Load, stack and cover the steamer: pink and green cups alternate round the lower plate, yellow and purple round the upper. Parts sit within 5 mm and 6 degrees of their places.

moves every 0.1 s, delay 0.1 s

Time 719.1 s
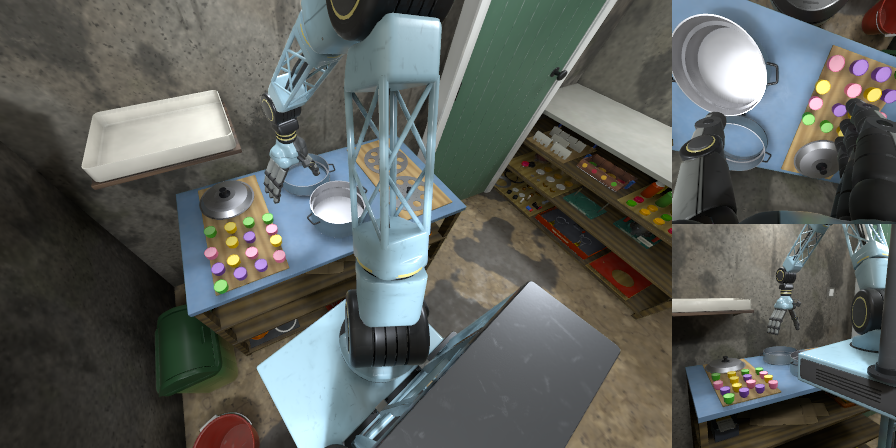C553 R461660420500600500421500439152t500408676i530590678m500590678r470590678e511515348

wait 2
R501501500
R502503500499500499500
R504505499498499499500e503504507
R504507499498499499500e506505510
R506509499497499498500e508507512
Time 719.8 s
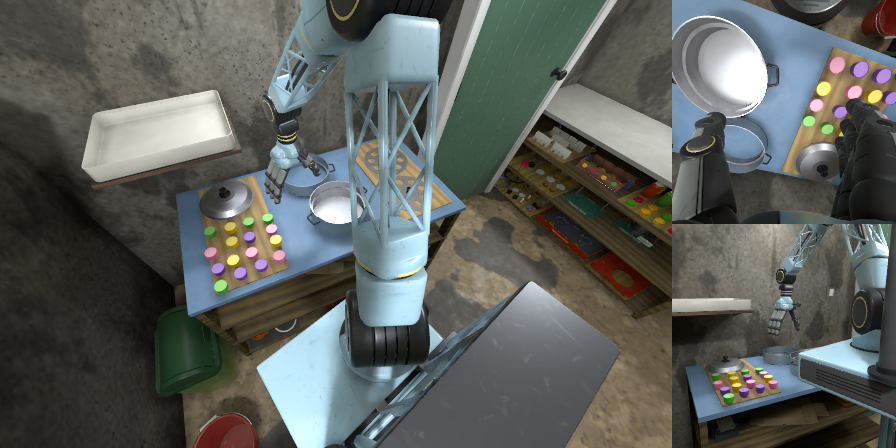C553 R462661419501600498422500438152t500408676i530590678m500590678r470590678e512516350

R507511499496499498500e508509515
R509513500496498498500e509510517
R510513500496498498500e511511518
R511514500495498497500e514513520
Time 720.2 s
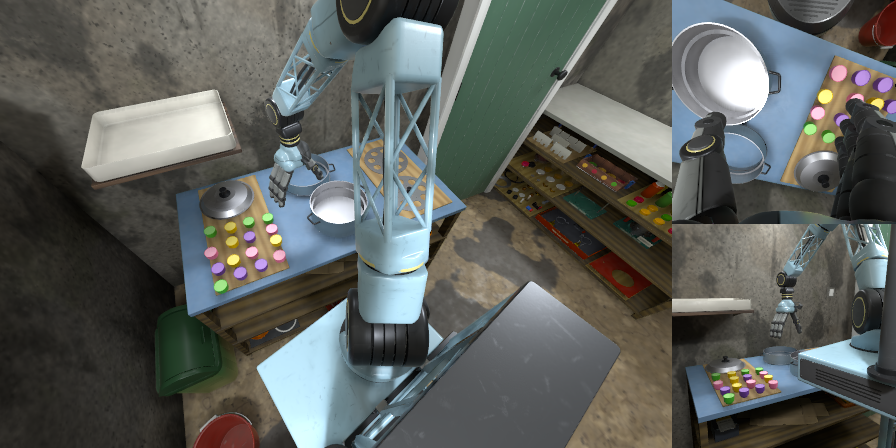C553 R464665419504600494422499437152t500408676i530590678m500590678r470590678e515519355

R511514500495498497500e516515521
R513514501495498498500e519516522
R514515501495498498500e521518522
R515515502495498498500e523520522
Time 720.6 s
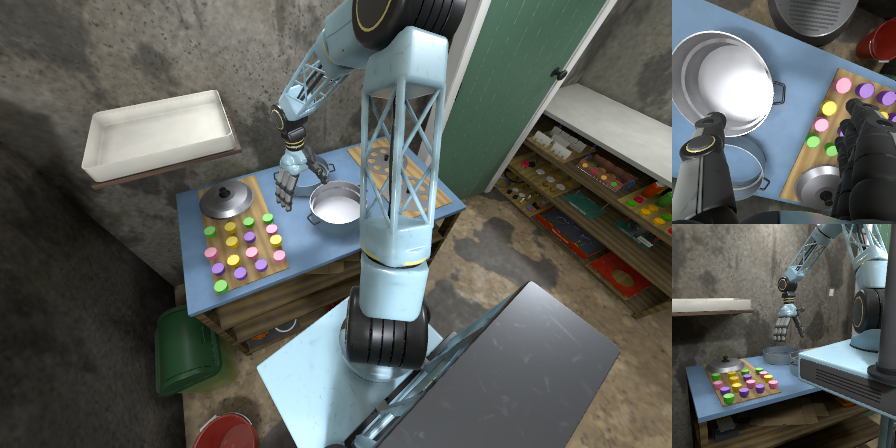C553 R469671419508599487424497435152t500408676i530590678m500590678r470590678e521525363

R515514503495498498500e525521522
R516512503496498498500e528522521
R516512504496499499500e530523520
R516512506497499499500e531524519
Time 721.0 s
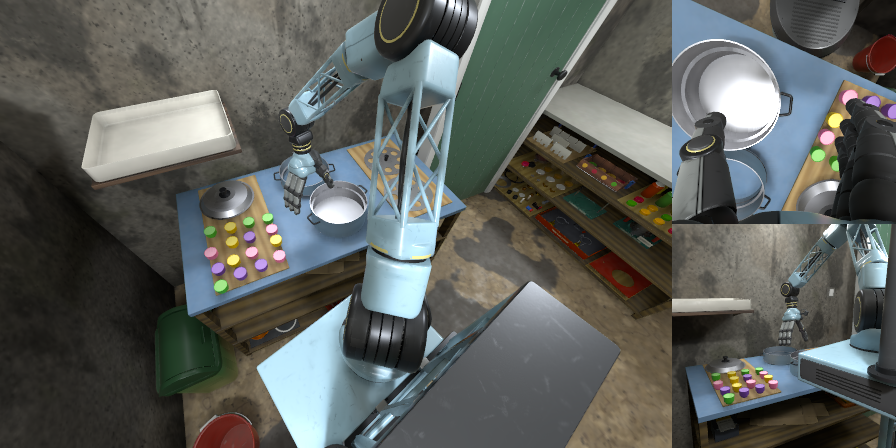C553 R475676420511598481426495433152t500408676i530590678m500590678r470590678e531533372

R517510507497499499500e532525517
R518509508498499500500e534526515
R518508509498500500500e535527512
R519506510e535527510
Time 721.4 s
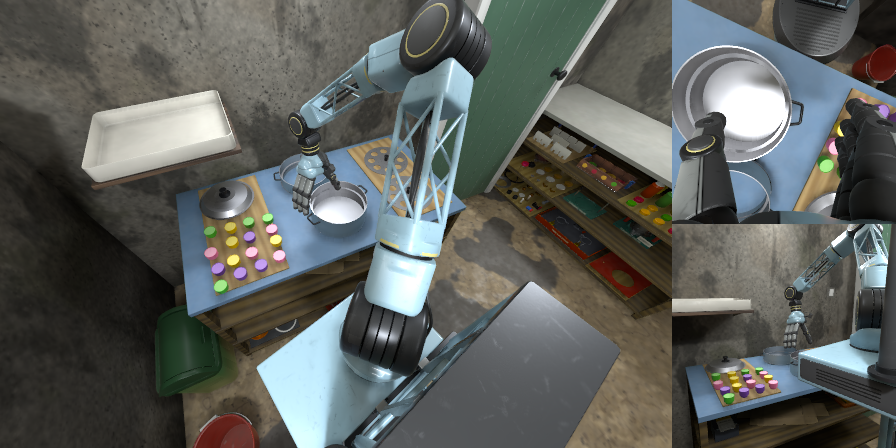C553 R482681423512597477427493432152t500408676i530590678m500590678r470590678e545543379

R519505511e534526508
R519504512500501501500e534525506
R519503512e533525505
R519502511501502501500e532525503
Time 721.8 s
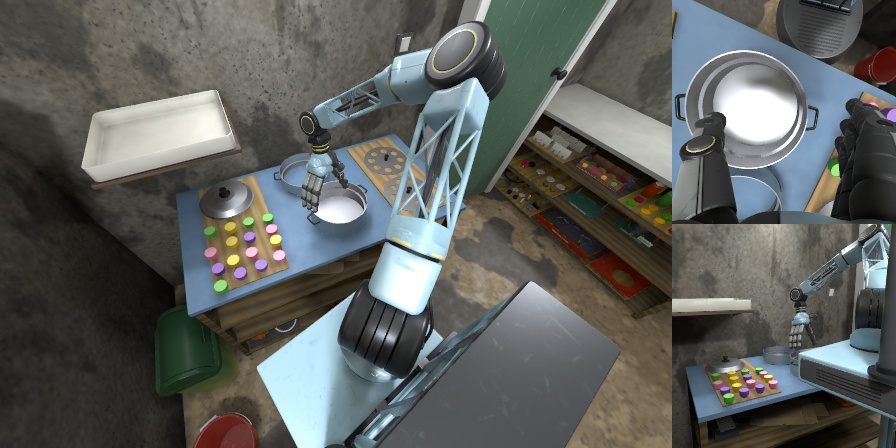C553 R490682427511597476427492432152t500408676i530590678m500590678r470590678e559554383

R518501511e530523501
R518501511502502500500e527522499
R518500511501502500500e525520498
R517500510501502501500e523519498
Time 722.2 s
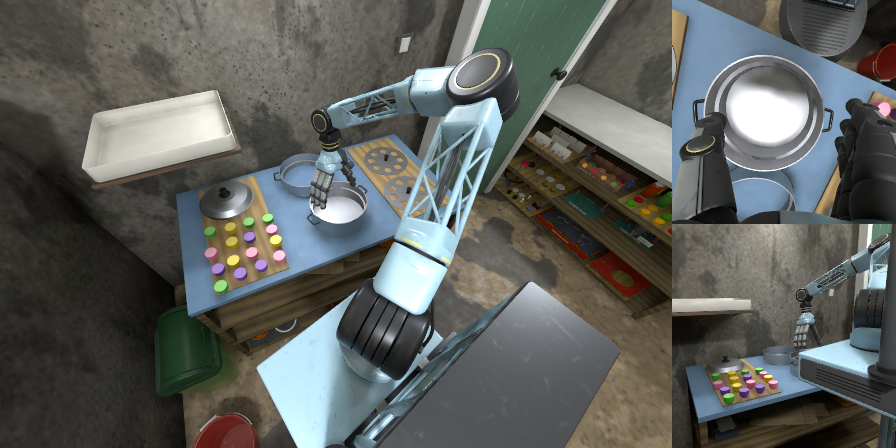C553 R498683432509597477425492434152t500408676i530590678m500590678r470590678e571564383

R515499509502502501500e521516497
R513499508502502500500e518514497
R512499506501502500500e514512497
R509499505501502500500e511510498
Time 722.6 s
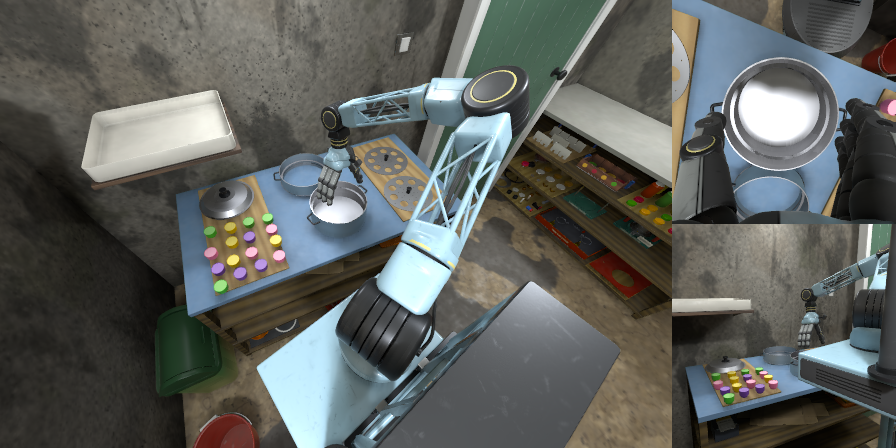C553 R504683436508598479423493436152t500408676i530590678m500590678r470590678e580571382

R507500503e508507498
R504499502e505504499
hold
R500500501
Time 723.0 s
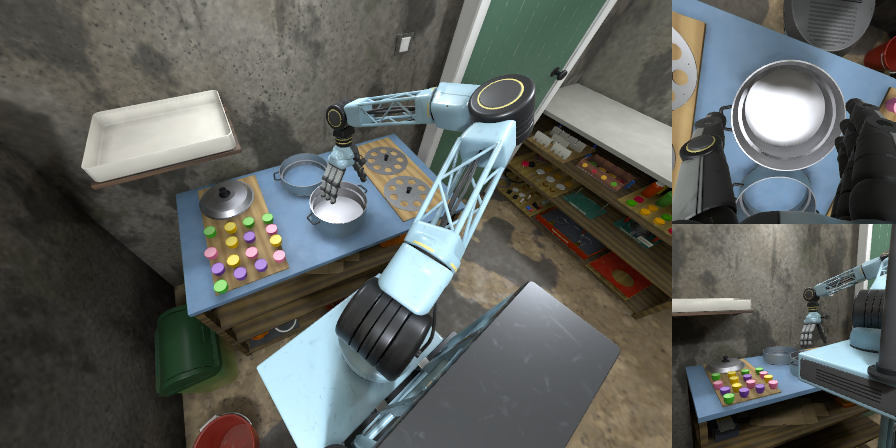C553 R507682438507598480422493438152t500408676i530590678m500590678r470590678e584574381

hold
R500500500
hold
R503500501t500503500i500496500m500496500r500496500
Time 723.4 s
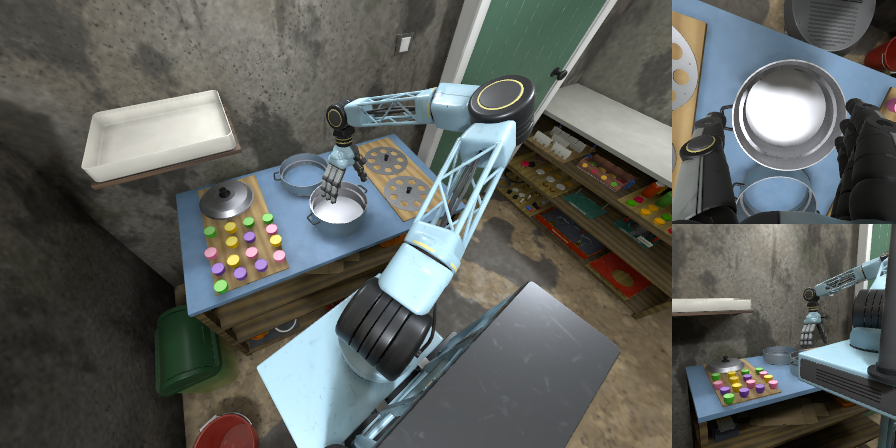C553 R507683438507598480422493438152t500408676i530590678m500590678r470590678e584574381

R508501505500501500500t500507500i500493500m500493500r500493500
R517502510500502500500t500510500i500490500m500490500r500490500
R525502514500503500500t500511500i500490500m500490500r500490500e511505495
R530503516501504500500t500509499i500490499m500490499r500490499e513507494
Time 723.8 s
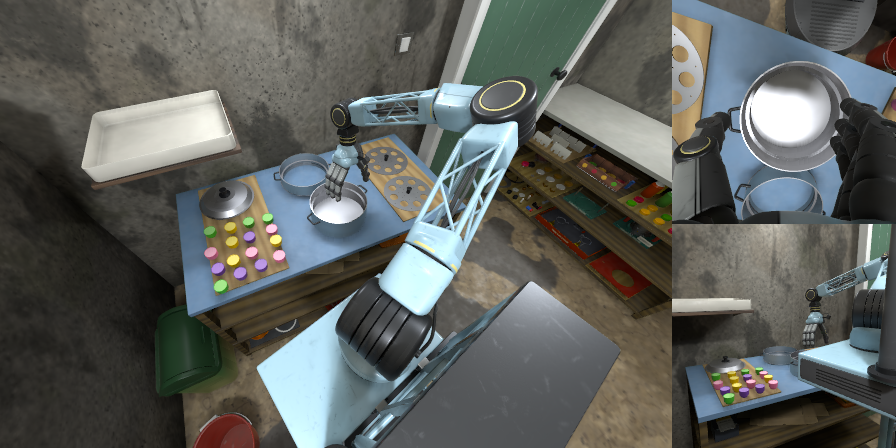C553 R512683440507598480421493439142t500416677i530581679m500581679r470581679e585574380

R531503517501504500500t500508499i500490499m500490499r500490499e512506494
R530503517500504500500t500506500i500489500m500489500r500489500e510506495
R530503517500504500500t500506500i500489500m500489500r500489500e509506496
R531504517500503500500t500507500i500489500m500489500r500489500e509508497
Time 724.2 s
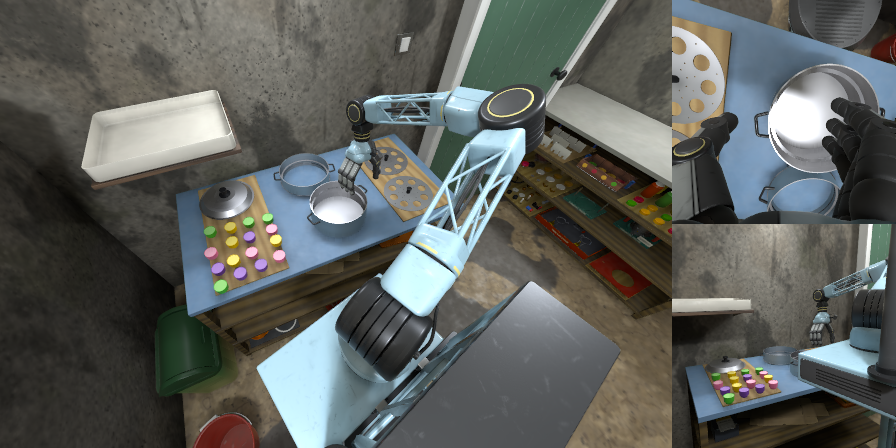C553 R525684448505598480418493444120t500425676i530568678m500568678r470568678e590577378

R530503517501503500500t500508500i500489500m500489500r500489500e508507497
R530503517501503500500t500509499i500489500m500489500r500489500e507507498
R530503517500504499500t500509499i500488500m500488500r500488500e506507498
R531504517500504499500t500509500i500488500m500488500r500488500e505508500
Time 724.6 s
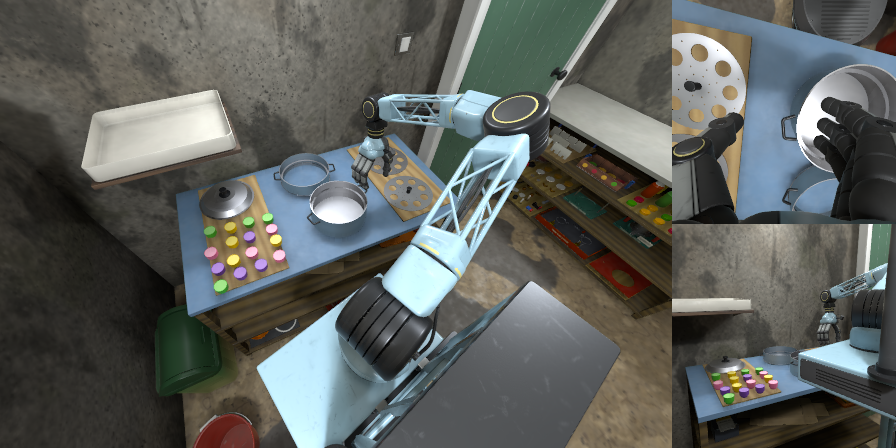C553 R537686455504598480415493448098t500433676i530555678m500555678r470555678e594580377

R530506517500504500500t500510500i500488500m500488500r500488500e505509500
R530507517501503500500t500510500i500488500m500488500r500488500e505510500
R529509517501503500500t500511500i500488500m500488500r500488500e504512502
R528511516501503499500t500510500i500488500m500488500r500488500e503513503
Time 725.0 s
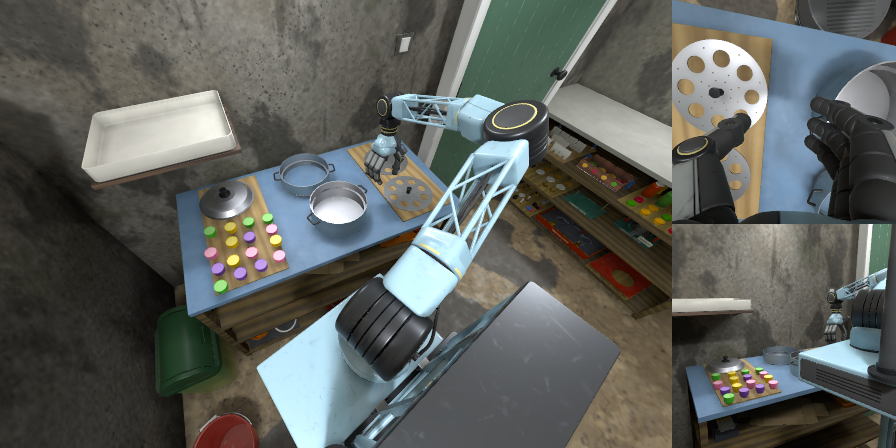C553 R550688462503598479413492452074t500444676i530541678m500541678r470541678e596584377

R528512516501503499500t500511500i500488500m500488500r500488500e502513504
R528514516500503499500t500511500i500495500m500495500r500495500e502515503
R527515516500503500500t500512500i500495500m500495500r500495500
R526517515501503500500t500512500i500497500m500497500r500497500
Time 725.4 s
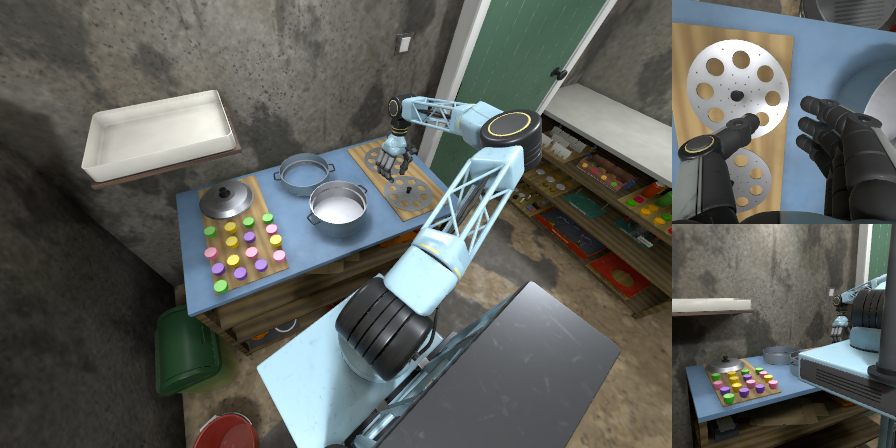C553 R561694468502598479410493456051t500456676i530530678m500530678r470530678e597590379

R525518514501503499500t500512500
R525520513501503499500t500501500i500499500m500499500r500499500
R524522514500503500500t500508498i500494499m500494499r500494499e500522505
R523523513500503500500t500502500i500499500m500499500r500499500e499523506
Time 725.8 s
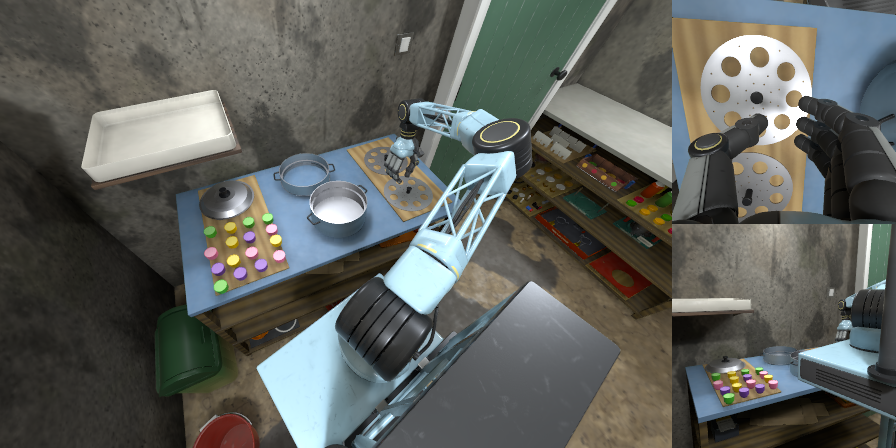C553 R572702474501598479409493460039t500465676i530527678m500527678r470527678e596597381

R521523512t500505500e497522507
R516519509501501499500t500501500e498515504
R511514506501501499500t500510497i500496499m500496499r500496499e499512503
R507506504501501499500t500501500i500501500m500501500r500501500
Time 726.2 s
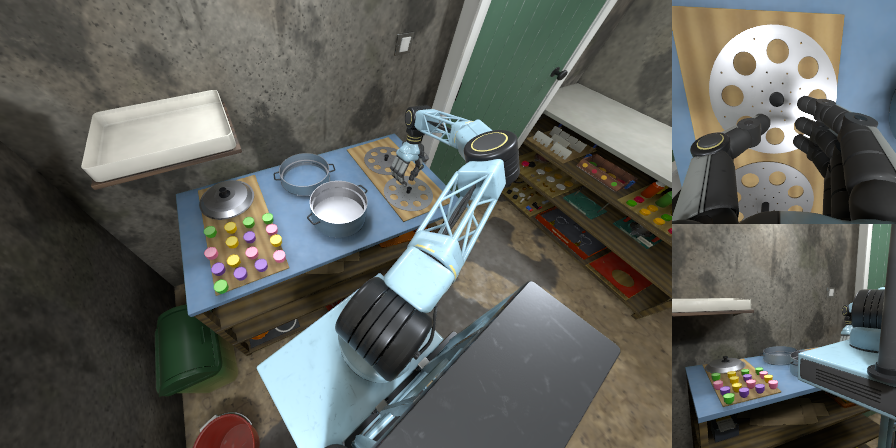C553 R580711478501598479407493463033t500469676i530526678m500526678r470526678e595607384

R503504502t500503500i500499500m500499500r500499500
Rt500498502i500503501m500503501r500503501
Rt500499501
hold
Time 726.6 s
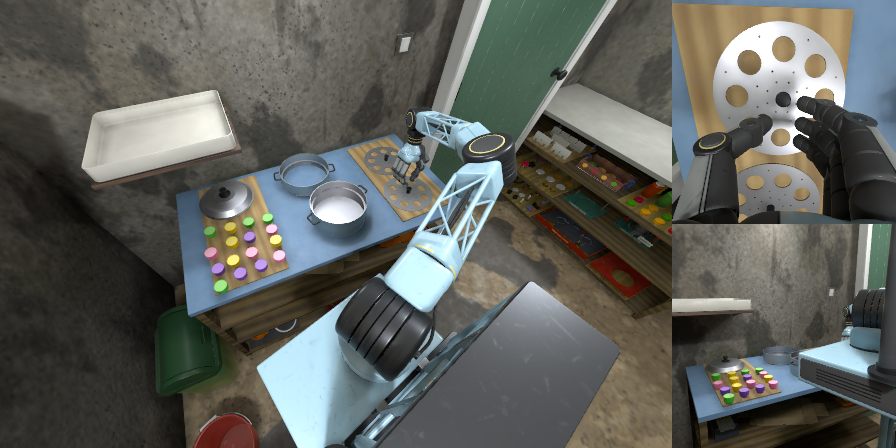C553 R581712479501598479407493463031t500471676i530526678m500526678r470526678e595608385

hold
R501502497
R503506493
R506511488
R507513485
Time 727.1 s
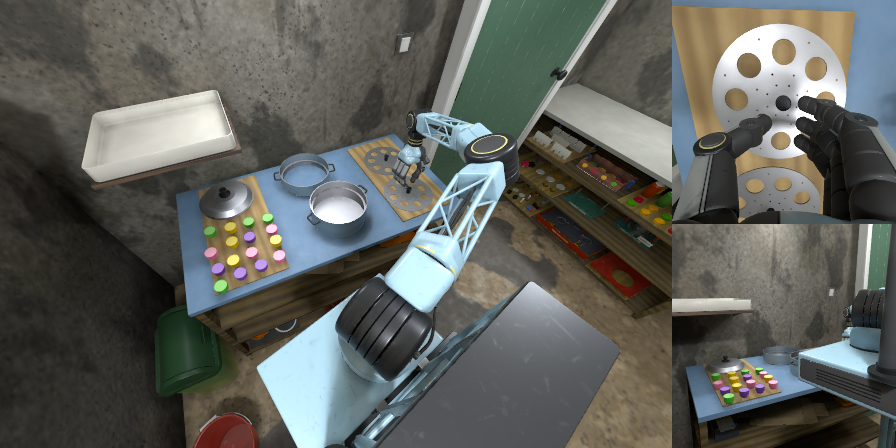C553 R582714477501598479407494464032t500471676i530526678m500526678r470526678e596608384

R506513487
R504511491
R503510495
R501508496
